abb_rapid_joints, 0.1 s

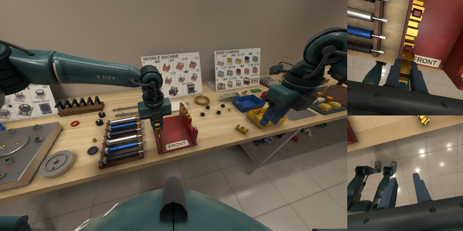R joints 91 69 -71 117 -80 108 35, 378 -308 225, 0 0 -100, 25 -97 0, 32. L joints 108 24 -110 101 -76 75 -92, 436 66 133, 1 0 -100, 26 -96 1, 19. Torso joints 432. Base. Head 0 42. Camera 113 0 486, 74 0 -67, 0 -100 0
T_ROB_R: MoveAbsJ [91.4,68.9,-70.7,116.6,-79.8,108.2,34.8], vmax, fine, tool0;
T_ROB_R: g_MoveTo 31.6;
T_ROB_L: MoveAbsJ [108.2,24.2,-109.5,101.2,-75.9,75.3,-92.3], vmax, fine, tool0;
T_ROB_L: g_MoveTo 18.6;
Set_torso [431.6];
Set_base [0.0,0.0,0.0];
Set_head [0.0,42.0];

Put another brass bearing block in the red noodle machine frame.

T_ROB_L: MoveAbsJ [107.7,24.2,-109.8,101.3,-76.4,74.8,-92.1], vmax, fine, tool0;
T_ROB_L: g_MoveTo 0.0;
Set_base [0.1,0.1,0.0];
